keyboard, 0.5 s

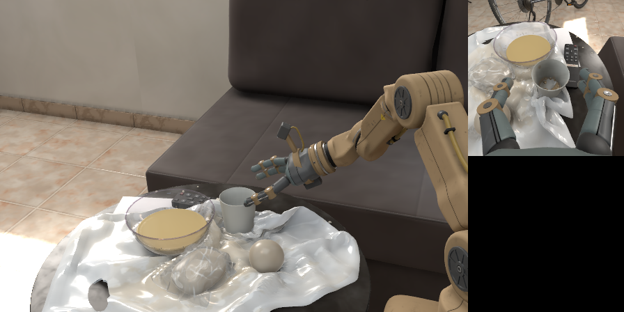R 20 554 917, -86 48 17, 19 -1 98, 92, tips 0 -54 122, 10 52 123, -10 52 123. Camera 1164, -2 47 88, 100 4 0

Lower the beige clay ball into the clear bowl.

> d15 r5 s33 k1 q12 l16
